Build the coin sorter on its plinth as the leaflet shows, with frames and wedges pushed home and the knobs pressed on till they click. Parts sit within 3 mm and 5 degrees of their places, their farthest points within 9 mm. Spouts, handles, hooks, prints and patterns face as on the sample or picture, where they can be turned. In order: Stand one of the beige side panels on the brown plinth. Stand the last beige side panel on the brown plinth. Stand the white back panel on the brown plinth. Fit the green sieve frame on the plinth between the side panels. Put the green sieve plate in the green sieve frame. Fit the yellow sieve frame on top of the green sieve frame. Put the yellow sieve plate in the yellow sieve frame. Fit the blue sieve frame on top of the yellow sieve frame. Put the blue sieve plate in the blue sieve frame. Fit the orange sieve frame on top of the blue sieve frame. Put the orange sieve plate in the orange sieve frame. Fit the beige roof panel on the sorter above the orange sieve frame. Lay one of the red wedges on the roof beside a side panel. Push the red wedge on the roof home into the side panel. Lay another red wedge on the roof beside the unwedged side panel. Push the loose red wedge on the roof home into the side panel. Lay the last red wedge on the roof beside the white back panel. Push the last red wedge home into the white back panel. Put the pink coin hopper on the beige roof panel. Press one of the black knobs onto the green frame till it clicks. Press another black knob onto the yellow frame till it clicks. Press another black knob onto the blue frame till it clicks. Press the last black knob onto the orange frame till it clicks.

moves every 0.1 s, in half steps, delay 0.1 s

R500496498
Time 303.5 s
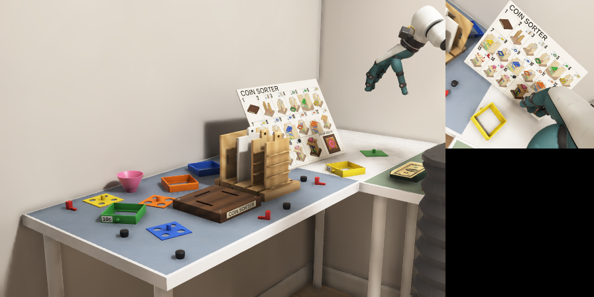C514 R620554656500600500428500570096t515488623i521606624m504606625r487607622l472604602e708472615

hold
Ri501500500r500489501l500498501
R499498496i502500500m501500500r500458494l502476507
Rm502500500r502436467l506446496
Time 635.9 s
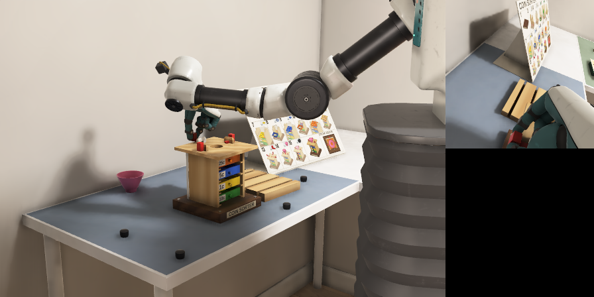C514 R479579613476594523567499574003t515533624i516558625m507544565r490543557l478542552e546542548

Rt502517495i503484494m500500501r499499501l501499501
Rt502518494i503482493r500499501
Rt501506498i501494498m500500501r500500501l500500501
Rt500498500i499502500m500500499r500501499l500501499
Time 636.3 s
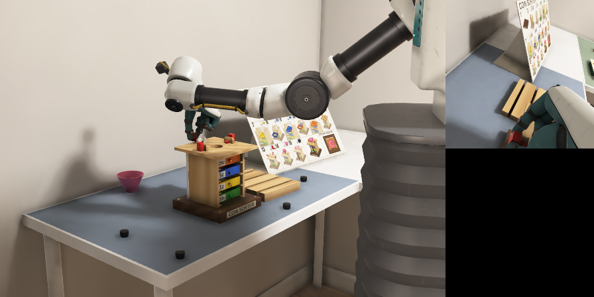C514 R479579613476594523567499574002t515534624i517558625m507544566r490542558l479541553e546542548

Rt500496500i500504500m500500499r500501499
Rt500496500i499504500
hold
Rt500499500i499503500m500500502r500499502l500499502
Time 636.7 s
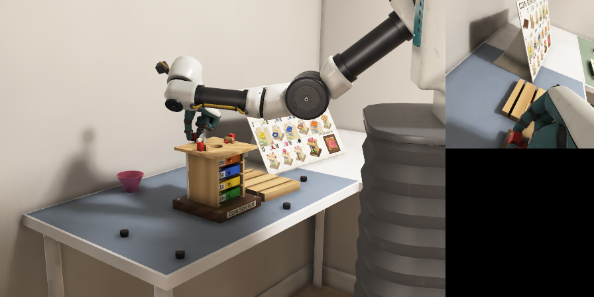C514 R479579613476594523567499574007t515531624i516561625m507544565r490543557l478542552e546542548

Ri500503500m500500504r500498504l500498503
R501494498t500499501r500499503l500499502
R501482498i500502500r500497504l501498503
R501472498500498500500t500493500i499507500m500500502r500498503l501499503
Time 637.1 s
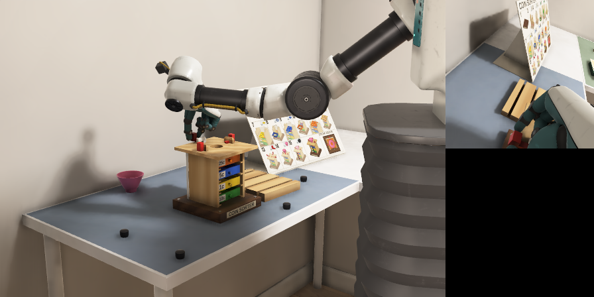C514 R479579613476594523567499574010t515529624i516565625m507544568r490541560l478540554e546542548

R501474498501492498500t500481500i499518500m500500502r500498503l501499503
R503484497503488497500t500474500i499526500m500500502r500500502
R503492497503484497500i500521500m500500502l500500502
R505496497503482495500t500488500m500500504r500501501
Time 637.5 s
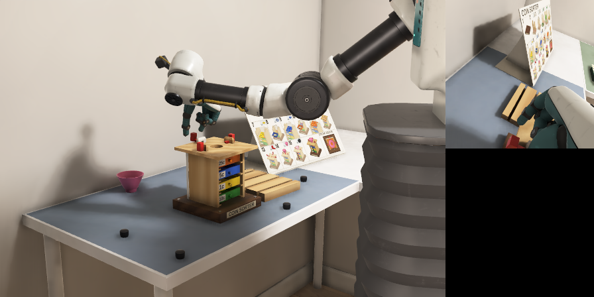C514 R479575613476594523564498577034t515513625i514581626m507544570r490539564l479539558e547543548

R505496497503480495500r500501501
R503496495503480495500r500501501l500500501
R503496495503482495500
R503496495503482495500
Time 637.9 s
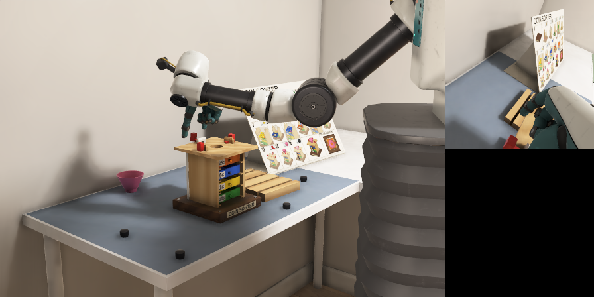C514 R479575612476595521552494585052t515501624i515592625m507544574r490540565l479539559e550546548

R505496495501480496500
R505496497501480496500
R505496497503480497500
R503496497503482497500
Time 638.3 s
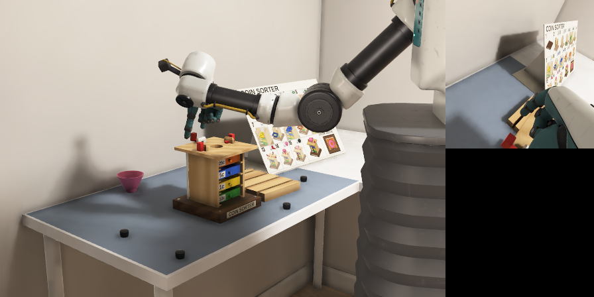C514 R480575612476595519540492591052t515501625i515592625m507544574r490540566l479539560e553549548

R503496495503482495500
R503496495503482495500
R505498495503480495500
R503496497503480495500
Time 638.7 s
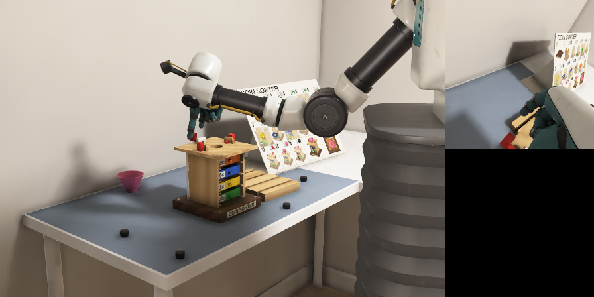C514 R480575611477596518527489596052t515501625i515592625m507544574r490540566l479539560e556552548

R503494497503482495500
R503496497503482497500
R503496495503480497500
R505496495503480495500
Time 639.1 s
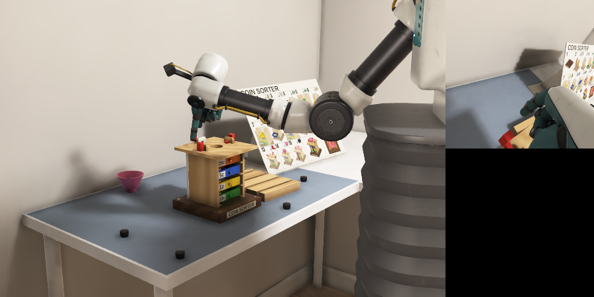C514 R481575611477596517514486598052t515501625i515592625m507544574r490540566l479539560e560554548

R505496495503480495500
R503496497503482495500
R503496497501482496500
R503496495501482496500
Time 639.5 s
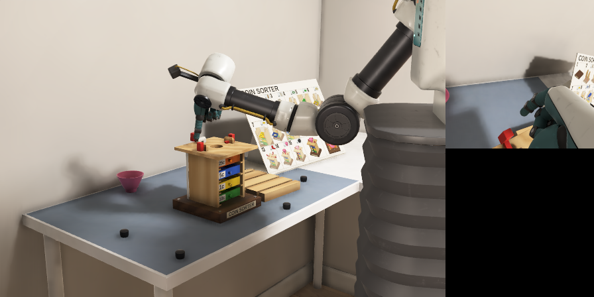C514 R481575611479597515498484599052t515501625i515592625m507544574r490540566l479539560e564556549

R503496495503480495500
R503496495503480497500
R505496497503480497500
R505496497503480495500
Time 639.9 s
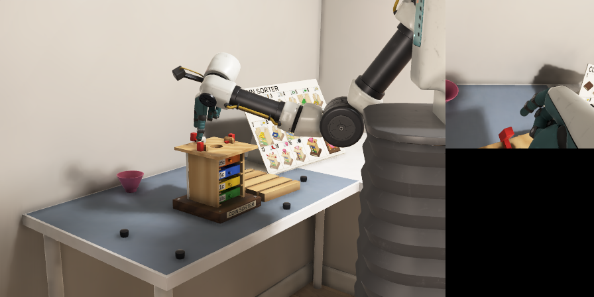C514 R482575610480597514485483597052t515501625i515592625m507544574r490540566l479539560e566558549

R503496495503482495500
R503496495503482495500
R503496495503482495500
R503496497503480495500
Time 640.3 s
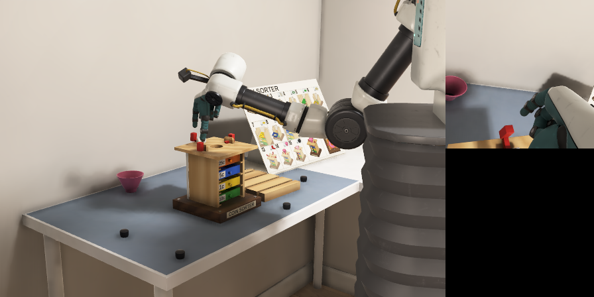C514 R482575610481597513472482594052t515501625i515592625m507544574r490540566l479539560e569559551

R505496497501480498500
R505496497501480498500
R503496495503482495500
R503496495503482495500
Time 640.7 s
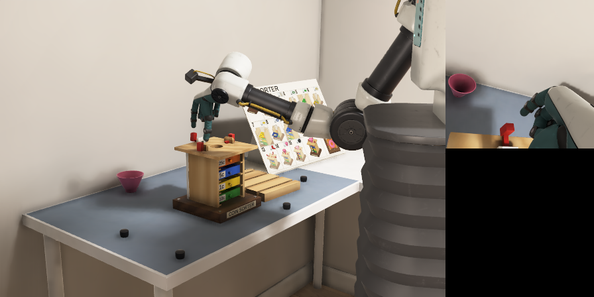C514 R483575609482598512457481588052t515501625i515592625m507544574r490540566l479539560e572560553

R503496495503482495500
R503496495503480495500
R503496495503480495500
R503496495503480495500
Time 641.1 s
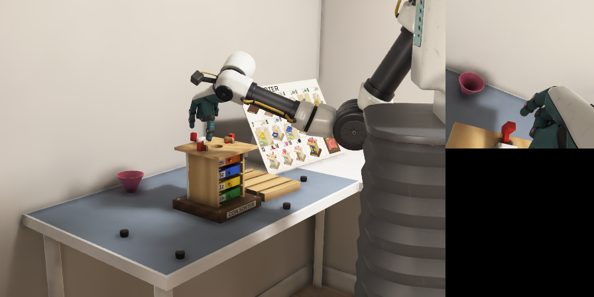C514 R483575609484598512446481582052t515501625i515592625m507544574r490540566l479539560e574560554

R503496497503480495500
R503496497501482498500
R505496495501482498500
R505496495503482495500
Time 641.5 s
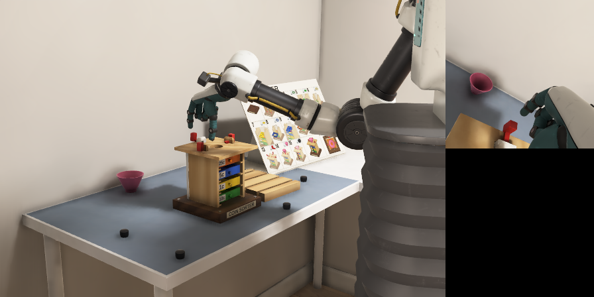C514 R484575609485598512435482574052t515501625i515592625m507544574r490540566l479539560e576560557

R503496495503482495500
R501498496501486498500
R501510498
R501522498
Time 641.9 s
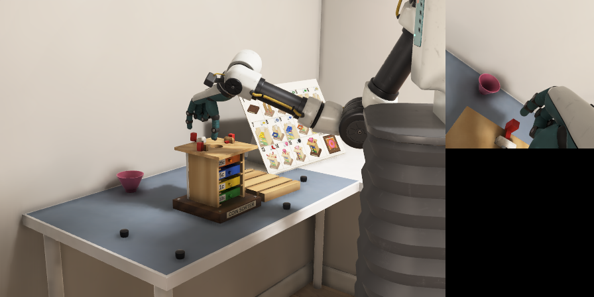C514 R484575608487598512426482565052t515501625i515592625m507544574r490540566l479539560e578560559

R501530498
R501528498
R501518498
hold
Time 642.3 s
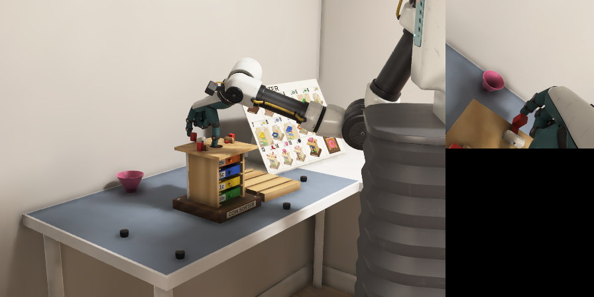C514 R484580608487598511426483564052t515501625i515592625m507544574r490540566l479539560e580561558

hold
R501496498t500504500i500495500
hold
Rt500504500i500495500
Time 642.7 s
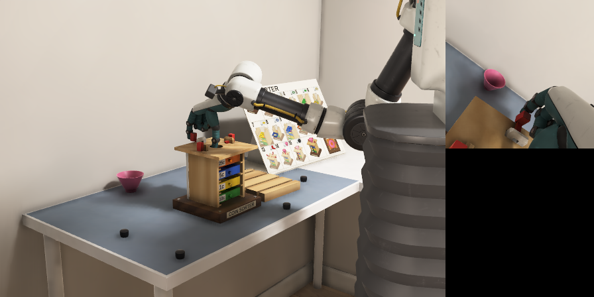C514 R484582608487598511426482565049t515503625i515590625m507544574r490540566l479539560e580561558

Rt500504500i500499500
Rt500501500i500498500
Rt501512500i501487500m500500499r500500499l500500499
Rt502529497i503470497m500500497r500500497l501500497
Rt503546490i504455489
Rt504549488i505453487m500500497r500500497l501501497
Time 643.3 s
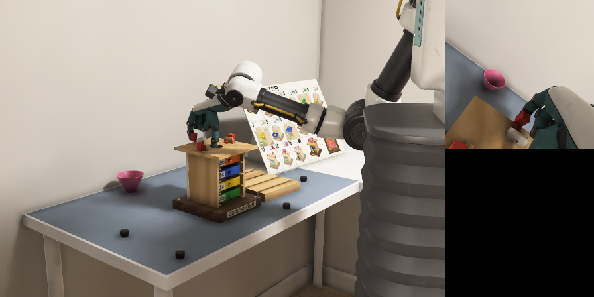C514 R484581608487598511426483565043t515507625i516584626m507544572r490540564l479539558e580561558

Rt504551485i505454485m500500497r500500497l501500497
Rt505552483i508456484m500500497l500500498
Rt504552483m500500497r500500497l500500498
Rm500500497r499500497l500500498
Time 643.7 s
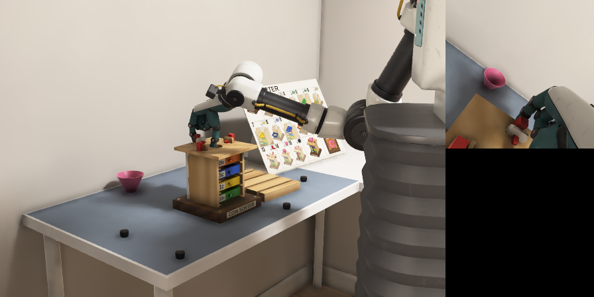C514 R485582608487599511426483565033t515512624i517575625m507544569r491540561l479539555e580561558

Rt505548483m500500497l500501498
Rt506548484m500500497r500501498l500501498
R500494500502500501500m500500497
R502494500
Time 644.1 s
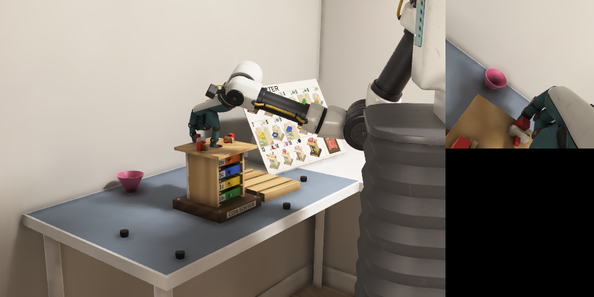C514 R485582608487599511425483564033t514512624i515575625m507544565r490540558l479540552e580561558

R503494497503500503500t506549483m500501498r499501499l500501499
R505494497
R505494495505502503500
R505494495r500502499l500501499
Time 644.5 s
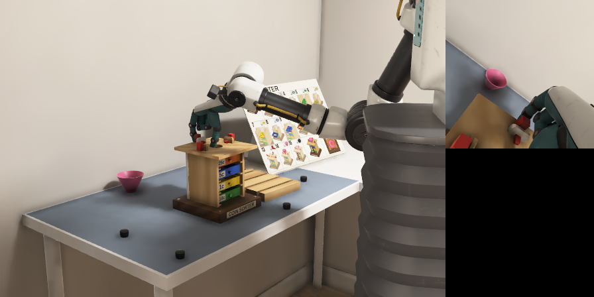C514 R485582607486598511425482564032t514514624i515577625m507545563r490541557l478541551e582561558

R505494495
R505494495503500503500t506545484i506457483
R505496495
hold
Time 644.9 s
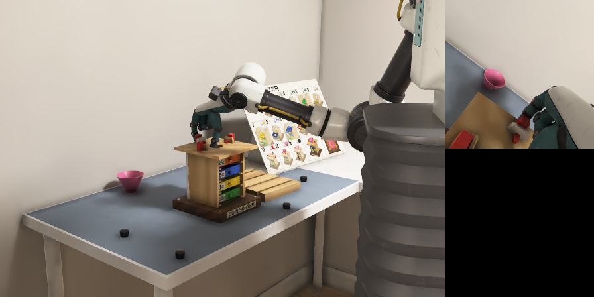C514 R486582607485598513426480564030t516516624i515577625m507545563r490543556l478542551e583562557

hold
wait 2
R501496496
R501496498
R504498499
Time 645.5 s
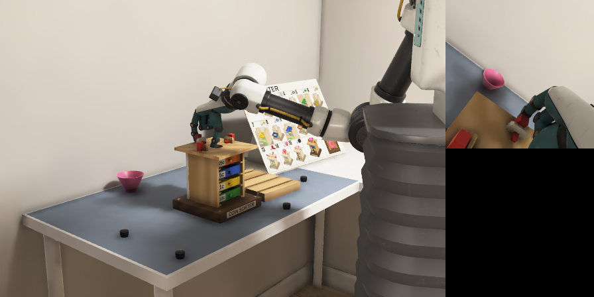C514 R486582607485598513426480564030t517516624i516577625m507545563r490543556l478542551e583562557

Rt501533491i503466490
Rt500512498i500488498
Rt500499500i500501500
Rt500497500i500503500
Rt500495500i501504500
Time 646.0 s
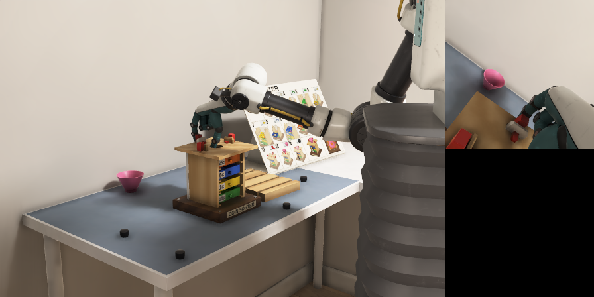C514 R486582607485598513426480564032t517515624i516579625m507545563r490543556l478542551e584562557

Rt499493500i500506500m500499505r500498504l500498504
Rt499496500i499506500m500499506r500499503l500499503
Rt498499500i498501500m500500506r500498507l501498506
R501494498t499502500i499497500m500500506r500500504
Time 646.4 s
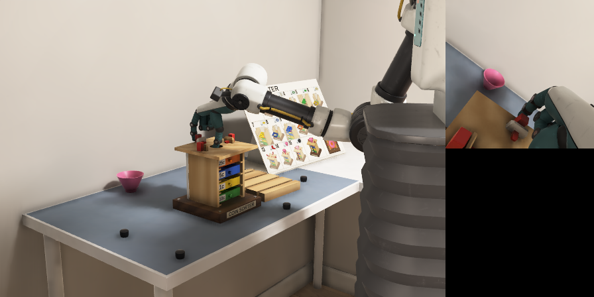C514 R486582607485598513426480564041t516509624i516586626m507544568r490542559l478541553e584562558

R501482498m500500505r500500504l500500503
R501468498i500498500m500499504r500500502l500500502
R500460498r500500502l500500502
R501462498
